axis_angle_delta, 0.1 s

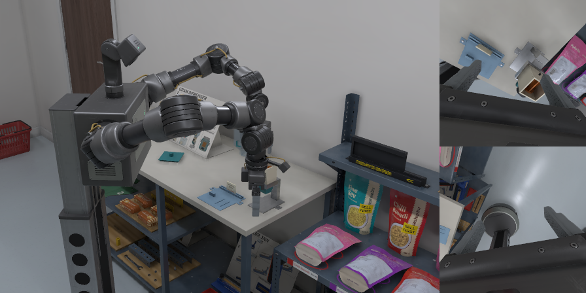R 550 -313 1105, 0 0 -100, 0 -100 0, 110. L 560 238 1046, 0 0 -100, 93 -38 1, 110. Base. Camera 516 -1604 1854, -5 92 -40, 100 6 0

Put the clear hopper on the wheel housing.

right position: 0.0 -0.1 0.0
left position: -0.6 5.8 -0.4; rotation: 0.00 0.00 1.00 11.5
base: 0.0 0.0 0.0
